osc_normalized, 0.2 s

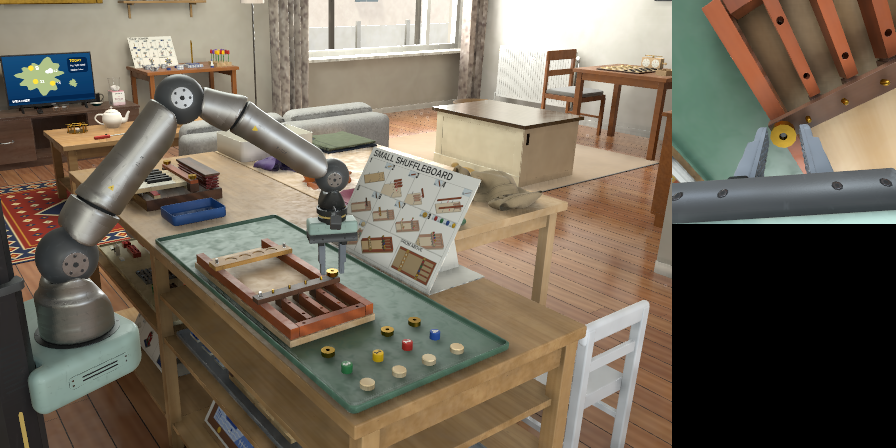R 529 -273 81, 0 0 -100, -76 65 0, 33. Base. Camera -558 -1156 693, 73 59 -34, 63 -78 0

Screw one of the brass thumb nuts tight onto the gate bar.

[0.000, 0.001, 0.007, -0.002, 0.000, 0.626, 0.40, 0.000, 0.000, 0.000]
